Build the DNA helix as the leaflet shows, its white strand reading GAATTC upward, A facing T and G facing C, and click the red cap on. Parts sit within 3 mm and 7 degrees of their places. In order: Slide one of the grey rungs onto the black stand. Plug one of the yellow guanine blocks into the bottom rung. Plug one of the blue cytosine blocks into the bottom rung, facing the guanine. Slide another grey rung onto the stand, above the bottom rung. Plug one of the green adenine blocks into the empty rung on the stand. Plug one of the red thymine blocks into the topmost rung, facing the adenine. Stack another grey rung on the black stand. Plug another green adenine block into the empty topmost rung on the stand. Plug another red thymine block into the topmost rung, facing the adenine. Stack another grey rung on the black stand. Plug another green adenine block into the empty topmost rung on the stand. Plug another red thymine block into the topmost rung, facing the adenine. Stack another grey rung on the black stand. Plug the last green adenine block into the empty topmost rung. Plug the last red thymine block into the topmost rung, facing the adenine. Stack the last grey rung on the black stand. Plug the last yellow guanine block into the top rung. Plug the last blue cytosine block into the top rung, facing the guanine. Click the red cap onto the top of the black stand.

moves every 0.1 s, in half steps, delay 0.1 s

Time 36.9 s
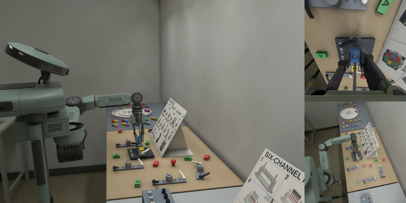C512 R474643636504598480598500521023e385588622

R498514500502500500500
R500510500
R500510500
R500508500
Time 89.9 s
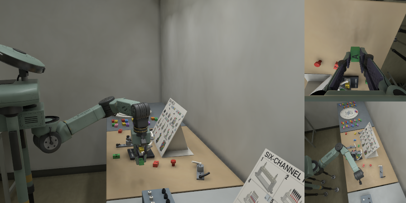C512 R481635552496599515403500474023e434586618

R531448599498426498500
R527454600500426500500
R526458602502428500500
R519466611502432502500
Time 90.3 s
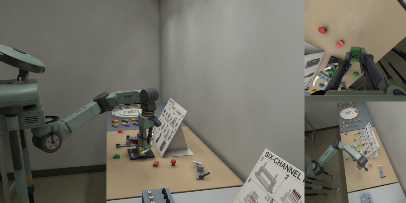C512 R487623574491599508431499427023e426582626

R513474617502438504500
R504484624503448506500
R496494627505460507500
R491502620505472507500
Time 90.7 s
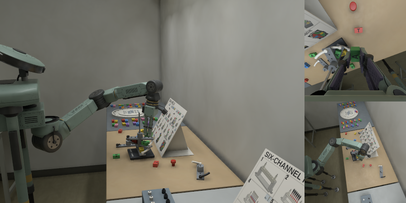C512 R490617599485599503471499404023e419580632

R490508606503480506500
R490512576502488504500
R492514551502494504500
R495508525
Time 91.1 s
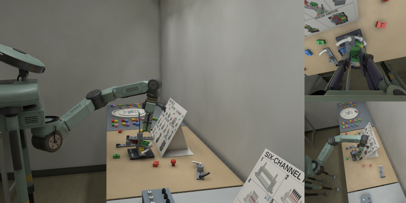C512 R487619621480598502488499401023e413581637

hold
R500500500500500500500
hold
R502504498
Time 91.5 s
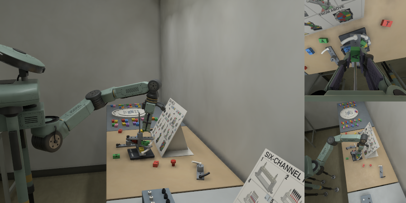C512 R486620625479598502489500401023e413581638

R502516498500498500500
R502528498500498502500
R502532500
R502530500
